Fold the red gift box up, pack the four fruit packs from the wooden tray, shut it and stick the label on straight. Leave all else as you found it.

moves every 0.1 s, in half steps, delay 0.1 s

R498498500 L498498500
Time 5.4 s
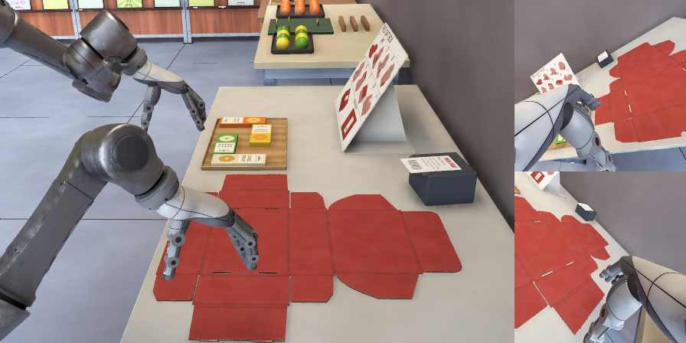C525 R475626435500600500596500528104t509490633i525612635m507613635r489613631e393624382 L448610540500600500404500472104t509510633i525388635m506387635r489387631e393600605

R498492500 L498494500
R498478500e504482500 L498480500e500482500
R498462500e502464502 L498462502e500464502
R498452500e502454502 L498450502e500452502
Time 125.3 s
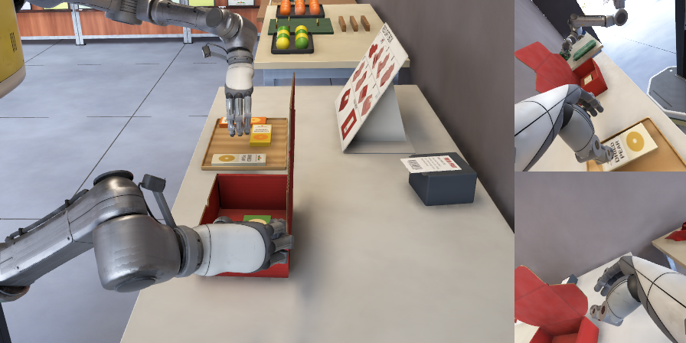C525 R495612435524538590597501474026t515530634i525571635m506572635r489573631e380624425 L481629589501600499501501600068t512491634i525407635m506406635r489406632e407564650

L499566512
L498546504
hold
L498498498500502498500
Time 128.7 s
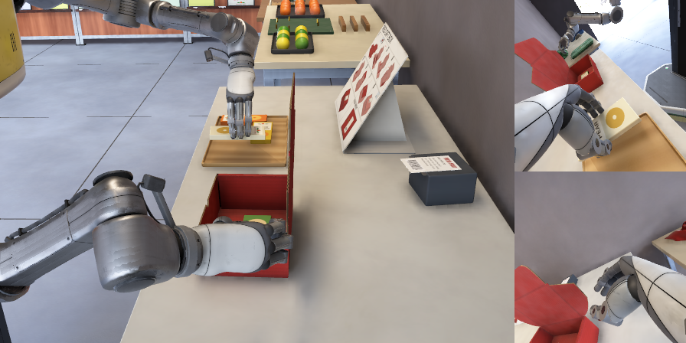C525 R495611435524537590597501474026t515530634i525571635m506572635r489573631e380624425 L481629592500600501496499600054t513481634i525411635m506411635r489413631e405563651

L493472444498472500500t501488498r500502500
L493482436500468500500t501488498
L492490430500464500500
L490494428498462500500
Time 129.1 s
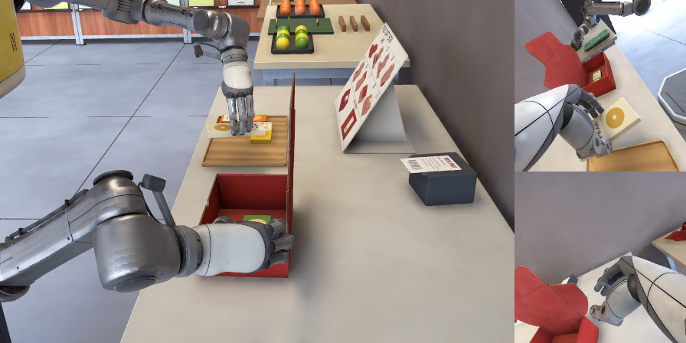C525 R495611435524537590597501474026t515530634i525571635m506572635r489573631e380624425 L480625580500600501473499596054t513481634i525411635m506411635r489415631e404563652

L492496426498462498500
L494496424500464498500
L498498420500464498500
L502498418500462498500
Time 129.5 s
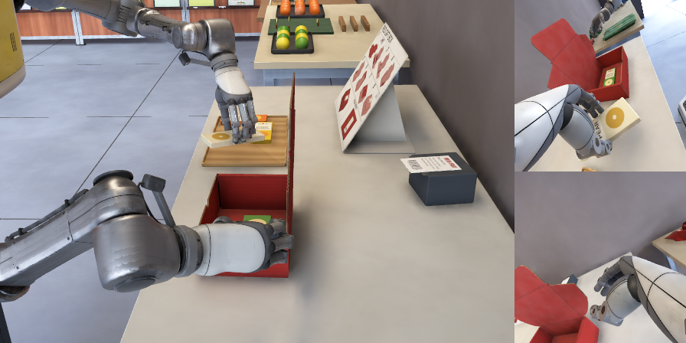C525 R495611435524538590597501474026t515530634i525571635m506572635r489573631e380624425 L479624565500600501449499586054t513481634i525411635m506411635r489415631e405572647

L504498416500462498500
L508498413500462498500
L509498411500462498500
L513498409500462498500
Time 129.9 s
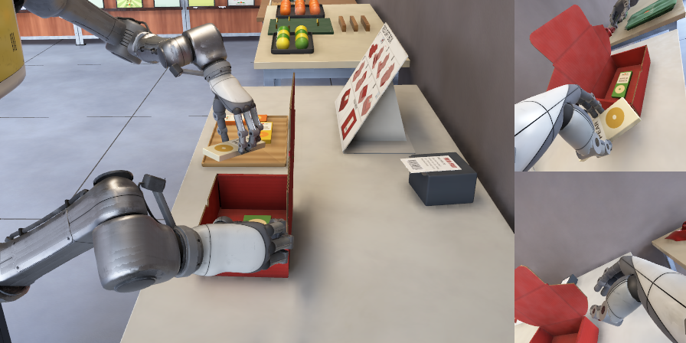C525 R495611435524538590597501474026t515530634i525571635m506572635r489573631e380624425 L481624547500600500428500569054t513481634i525411635m506411635r489415631e410589634

L515498407500462498500
L517500405500462500500
L517502403502464500500
L519500403502464500500
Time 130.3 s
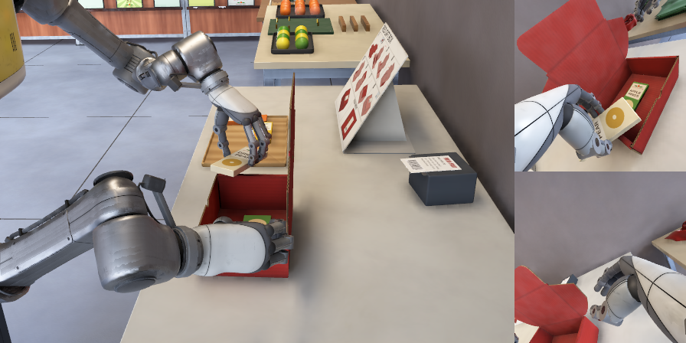C525 R495612435524538590597501474026t515530634i525571635m506572635r489573631e380624425 L485624528499600500412500547054t513481634i525411635m506411635r489415631e419601612

L519500405502462498500
L519500405502462498500
L517502405502462498500
L516512415502468500500
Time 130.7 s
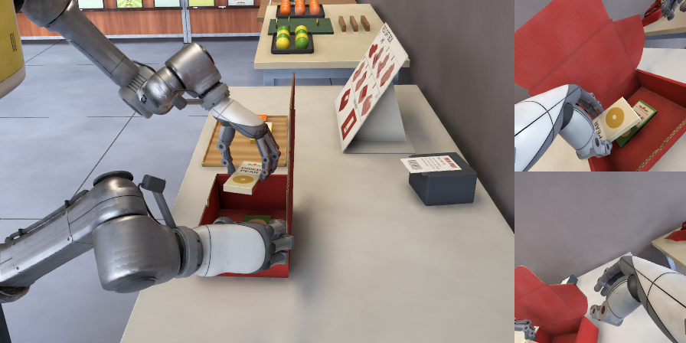C525 R495612435524537590597501474026t515530634i525571635m506572635r489573631e380624425 L490625507500600500402500519054t513481634i525411635m506411635r489415631e426607587

L510532431500474500500
L506536458500484498500
L501522484502492498500
hold
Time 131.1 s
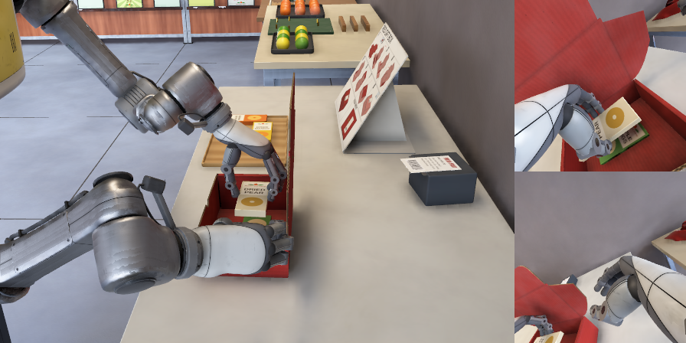C525 R495612435524537590597501474026t515530634i525571635m506572635r489573631e380624425 L491630499500600500400500508054t513481634i525411635m506411635r489415631e426609575

L498500502500500500500
hold
L498516500
L498544502
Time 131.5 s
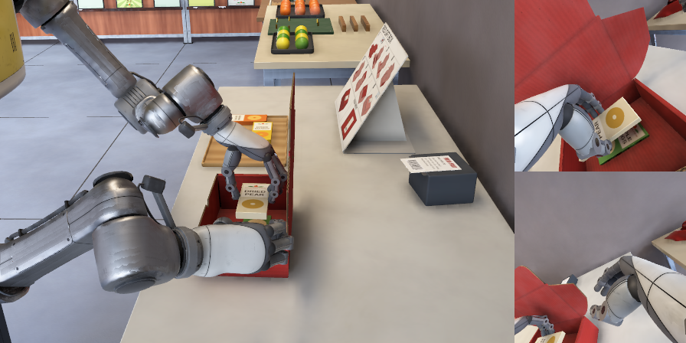C525 R495612435524537590597501474026t515530634i525571635m506572635r489573631e380624425 L491633499500600500400500508054t513481634i525411635m506411635r489415631e426610575

L498568502e482512509
L498576502e481512511
L498564502
L498544502
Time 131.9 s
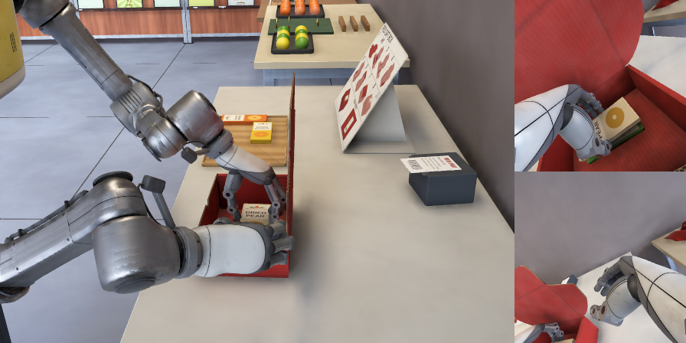C525 R495612435524537590597501474026t515530634i525571635m506572635r489573631e380624425 L491646499500600501400500508054t513481634i525411635m506411635r489415631e422612576

L498522502t501494500i499504500m500502500r500501500
L496512502t500499500i500499500m500499500r500500501
Lt500499500r500499500
L498510502t500500499i500499500r500498500
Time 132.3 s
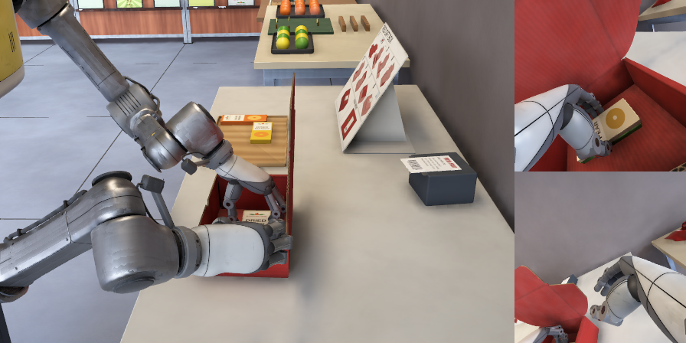C525 R495612435524537590597500474026t515530634i525571635m506572635r489573631e380624425 L491648499501600501400501508056t513483634i525410635m506410635r489414631e421613576

Li500499500m500498500
Lt500501500i500498500r500500501
Lt499504500i500495500m500495500r500496500
Lt499509500i500496500r500494500
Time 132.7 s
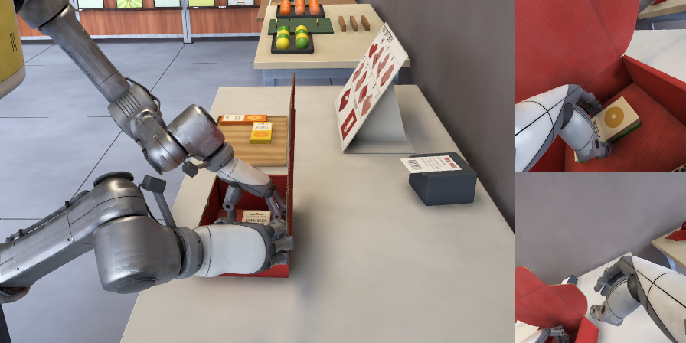C525 R495612435524537590597501474026t515530634i525571635m506572635r489573631e380624425 L491649499500600500400500509061t513485634i525408635m506408635r489411632e420613576

Lt499507500i500498500m500498500r500494500
Lt499504500i500501500m500501500r500498500
Lm500502500
hold
L498496502
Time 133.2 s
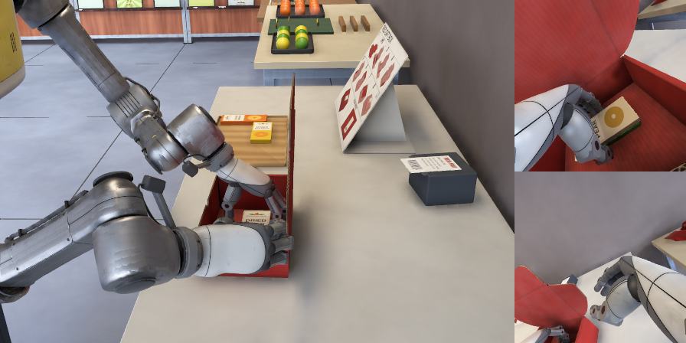C525 R495612435524537590597501474026t515530634i525571635m506572635r489573631e380624425 L491649499500600500400500508068t512491634i525407635m506407635r489406631e420613576

hold
L498488502
L498476502
L498450502
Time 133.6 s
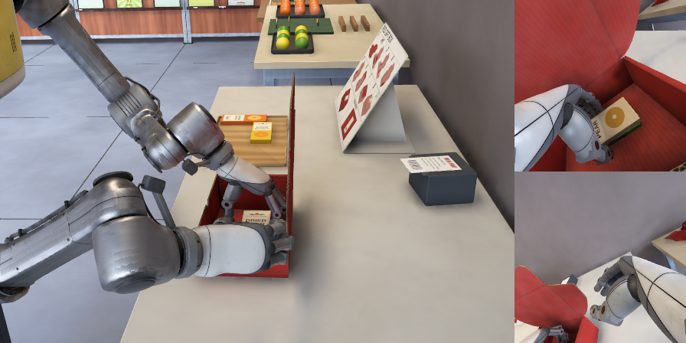C525 R495612435524537590597501474026t515530634i525571635m506572635r489573631e380624425 L491647499500600500400500509068t512491634i525407635m506407635r489406631e421613576

L498418504
L499404516i500499500m500499500e530478506
L498414532e527478521
L497436558
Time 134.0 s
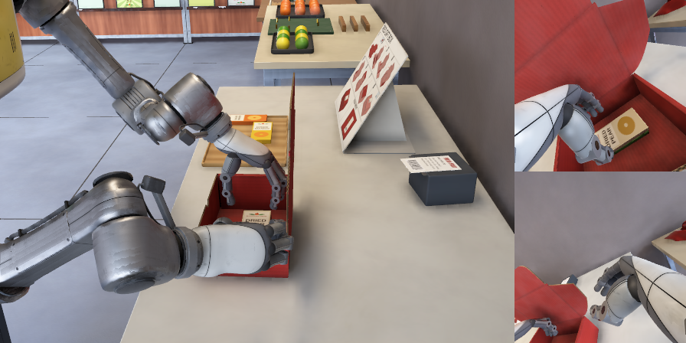C525 R495612435524537590597501474026t515530634i525571635m506572635r489573631e380624425 L491629503501600500400501509069t512491634i525406635m506406635r489406631e425609578

L496458580
L495476600
L496490610
L496496616500498500500e467492592
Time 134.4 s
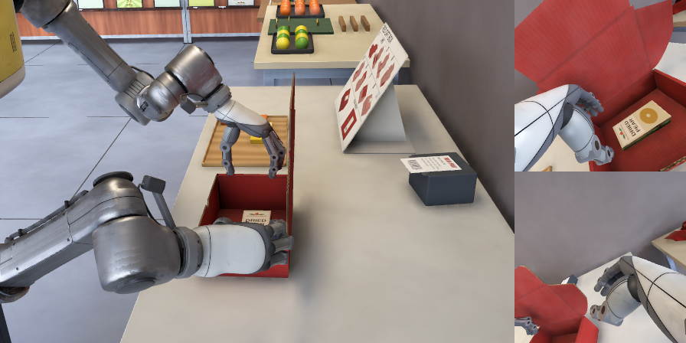C525 R495612435524537590597501474026t515530634i525571635m506572635r489573631e380624425 L491624521500600500400500509069t512491634i525406635m506406635r489406631e422609592

L494498616e463486594
L494498616e461482592
L496498616
L498498616
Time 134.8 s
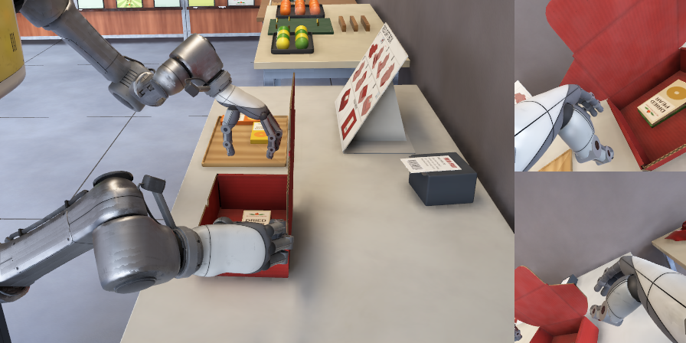C525 R495612435524537590597501474026t515530634i525571635m506572635r489573631e380624425 L490624544500600500400500508069t512491634i525406635m506406635r489406631e413606611

L500498616500498500500
L502500616
L504500616
L504500616502498500500
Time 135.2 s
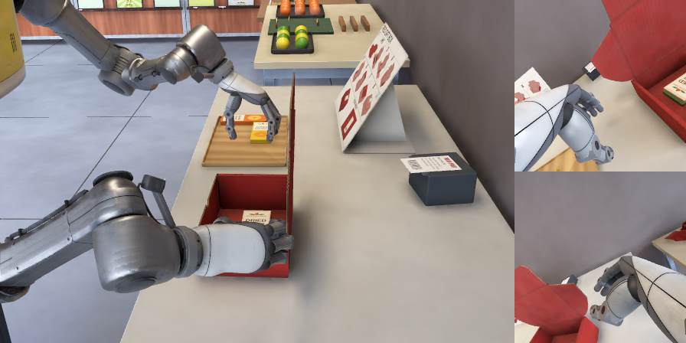C525 R495611435524537590597501474026t515530634i525571635m506572635r489573631e380624425 L491624568500600499400500507069t512491634i525406635m506406635r489406631e402600627

L506500614e457454566
L506500614e459452560
L508500616
L508500616500498500500
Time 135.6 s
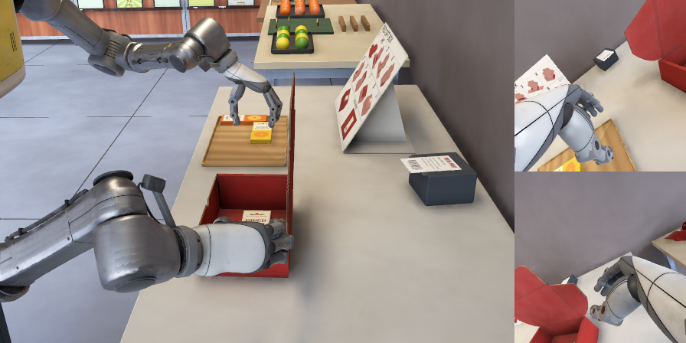C525 R495611435524537590597501474026t515530634i525571635m506572635r489573631e380624425 L492625592500600500400500507069t512491634i525406635m506406635r489406631e393590640

L508500614
L508500614
L508500614
L508502612
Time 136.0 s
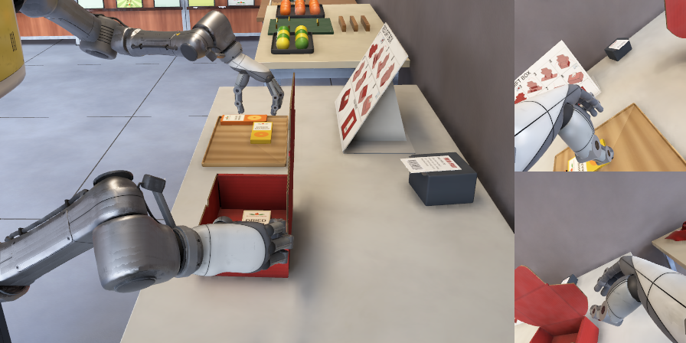C525 R495611435524537590597501474026t515530634i525571635m506572635r489573631e380624425 L495625619500600500400500506069t512491634i525406635m506406635r489406631e386581648

L508506608
L507514596
L504528578502498498500
L503548554
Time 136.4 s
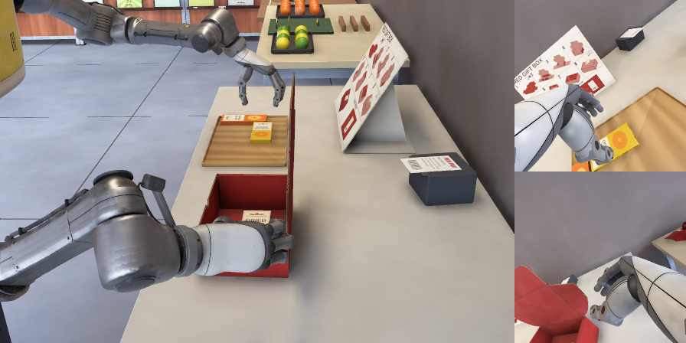C525 R495611435524538590597501474026t515530634i525571635m506572635r489573631e380624425 L496629636500600500400500506069t512491634i525406635m506406635r489406631e384575652

L500566532
L499558514
L498532502
hold
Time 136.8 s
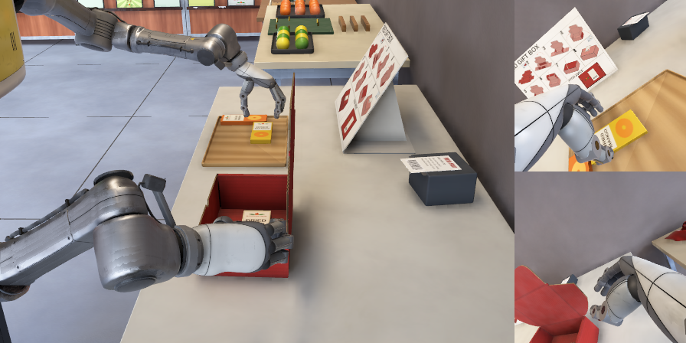C525 R495611435524538590597501474026t515530634i525571635m506572635r489573631e380624425 L497640640500600500400500505069t512491634i525406635m506406635r489406631e384580650

hold
L498496498
hold
L498502498
L498530498
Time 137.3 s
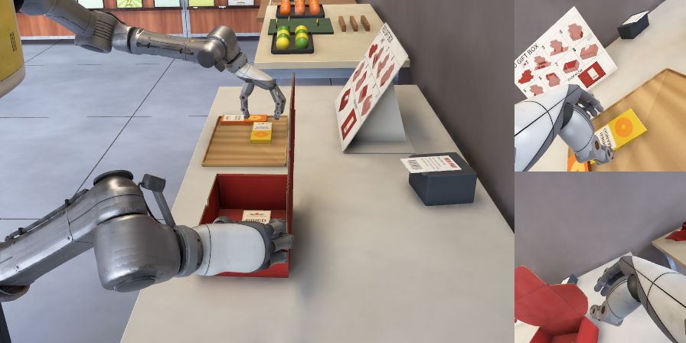C525 R495611435524538590597501474026t515530634i525571635m506572635r489573631e380624425 L497640640500600500400500505069t512491634i525406635m506406635r489406631e384580650

L498558496t500499500i500502500m500502500r500501500
L498560498t500495500m500501500
L498544498t501491500i499505500m500502500r500501500
L498520498t500500501i500501500r500501500
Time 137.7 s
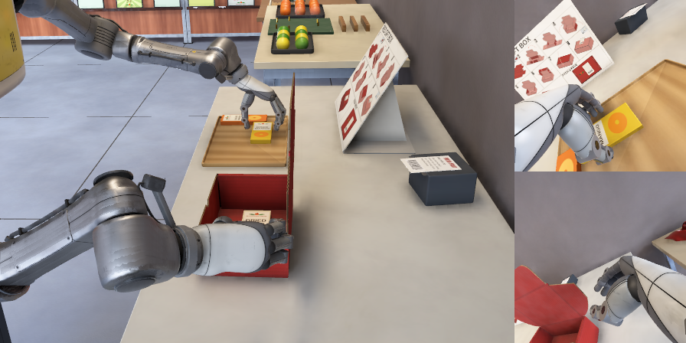C525 R495612435524538590597501474026t515530634i525571635m506572635r489573631e380624425 L497650640500600500400500505065t512489634i525408635m506407635r489407631e385585646

Lt500503500
Lt499505500
Lt500499500i500502500m500502500r500502500
Lt501494500i500506500m500505500r500505500
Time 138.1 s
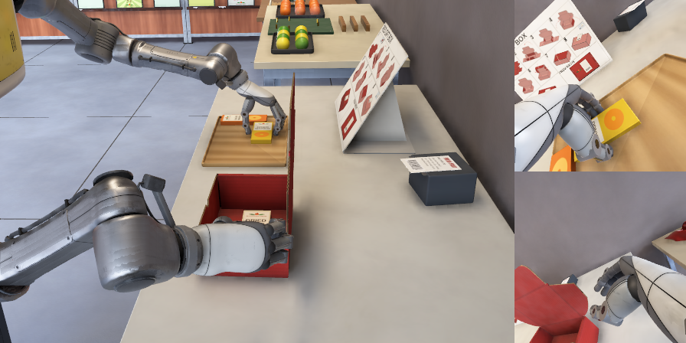C525 R495611435524538590597501474026t515530634i525571635m506572635r489573631e380624425 L497652640501600500400501505065t512490634i525409635m506408635r489408631e385586646

Lt502490500i500509500m500509500r500508500
Lt502489500i500510500m500511500r500510500
Lt500498500i500501500m500499500r500505500
Lt500493499i499501499m500498499r500501500
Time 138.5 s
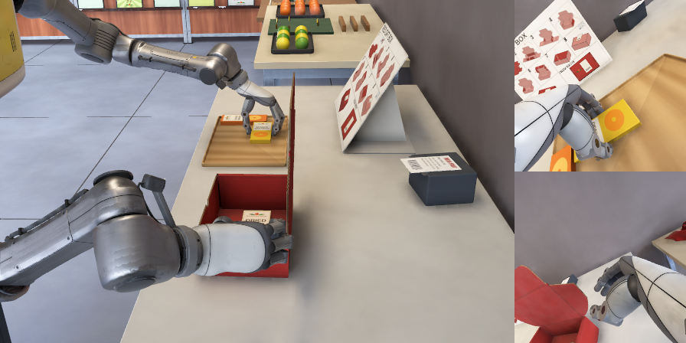C525 R495611435524537590597501474026t515530634i525571635m506572635r489573631e380624425 L497652640501600500400500505054t513486634i525416636m506415636r489415632e385586646

Lt501487498i499503499m500499499r500501500
Lt501486498i499505499m500502499
Lt501486499i500508500m500504500
L498488498t501487499m500505500
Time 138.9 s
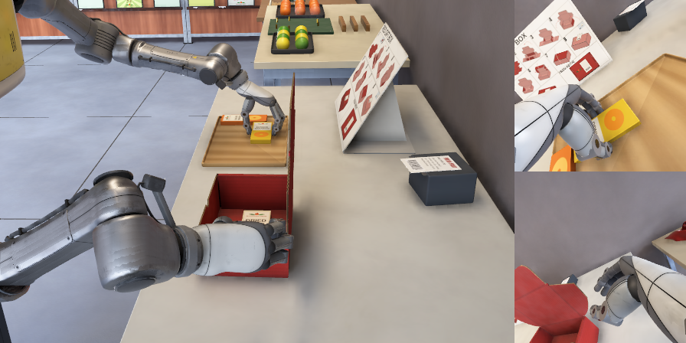C525 R495611435524537590597500474026t515530634i525571635m506572635r489573631e380624425 L497652640500600500400500505054t513484634i525415635m506414635r489414632e385586646

L498470498t500487499m500504500r500502499
L500438496t500487498
L497412490t500486498
L495408478t500486498
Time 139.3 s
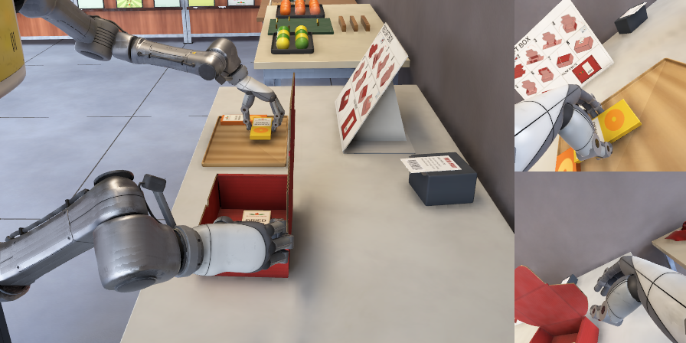C525 R495611435524538590597501474026t515530634i525571635m506572635r489573631e380624425 L497644640501600500400501505054t513485634i525415636m507414635r489414631e384581649

L494420464t500486498
L495436448t500486498
L495448434t500486498
L492464418t500487498
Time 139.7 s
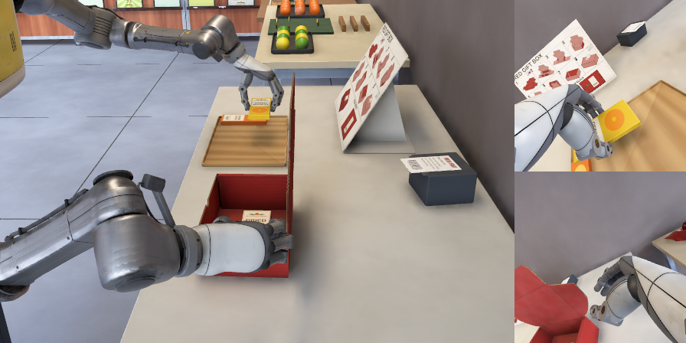C525 R495611435524538590597501474026t515530634i525571635m506572635r489573631e380624425 L496628630501600501400501505053t513484634i525415636m507414635r489414631e384578651

L491478406t500487498
L489488396t500487499
L488492390498502502500t500486499
L488494388t500486499
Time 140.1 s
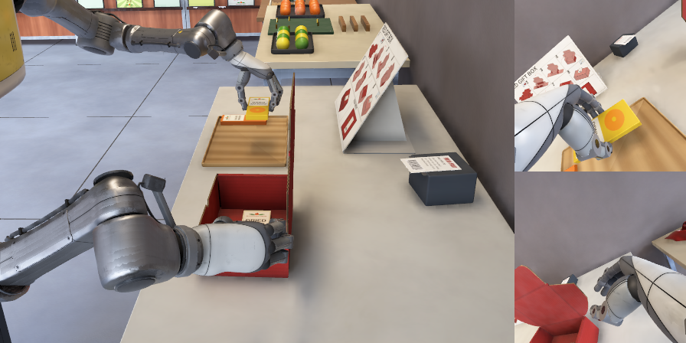C525 R495611435524538590597501474026t515530634i525571635m506572635r489573631e380624425 L494625613501600501400501505054t513485634i525415636m507414635r489414631e387584646

L490496388500502500500t500486498
L488496390t500486498
L488496388t500486498
L488496388t500487498
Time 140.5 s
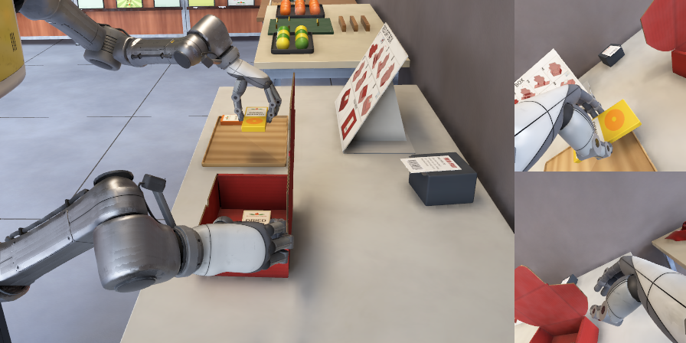C525 R495612435524538590597501474026t515530634i525571635m506572635r489573631e380624425 L492625590501600501400500506054t513484634i525415636m507414635r489414631e394593637

L490496388t500487498
L492496390500502500500t500486498
L492496388t500486498
L492496390498502502500t500486498e553528433
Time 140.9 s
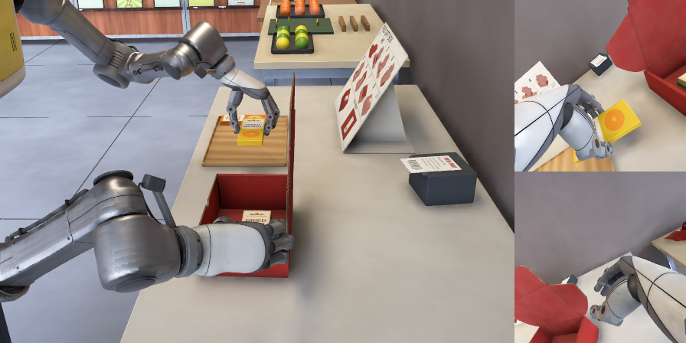C525 R495612435524538590597501474026t515530634i525571635m506572635r489573631e380624425 L491625567501600501400500506054t513484634i525415636m507414635r489414631e404601624

L494498390498502502500t500487498e554524429
R498498500 L498498390t500487498e552522423
L498498388500502500500t500487498e550522417
L500498390t500486499e548518415
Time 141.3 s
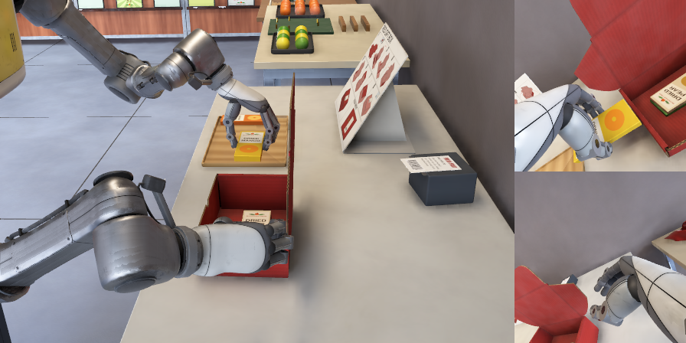C525 R495612435524537590597501474026t515530634i525571635m506572635r489573631e380624425 L490624542500600500400500507054t513484634i525415636m507414635r489414631e414606609

L500498390t500486499e544514414
L500498390t500487499e541510412
L500500392500502498500t500486498e537506412
L500500392t500486498e535502412
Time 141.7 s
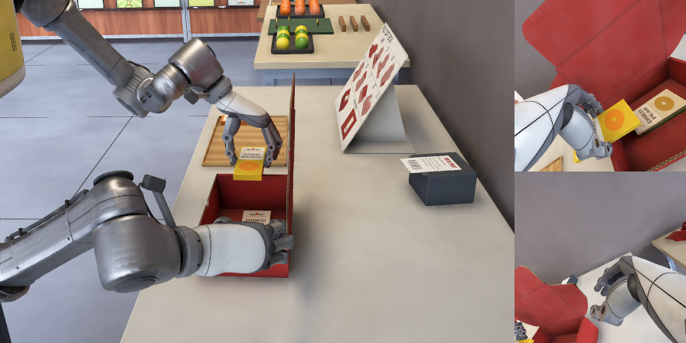C525 R495612435524537590597501474026t515530634i525571635m506572635r489573631e380624425 L490625522500600500400500508054t513484634i525415636m507414635r489414631e423608591

L500502394498502500500t500486498e531498412
L501520412t499487498e516500429
L501536436t499487498e503504452
L498530468t499487498
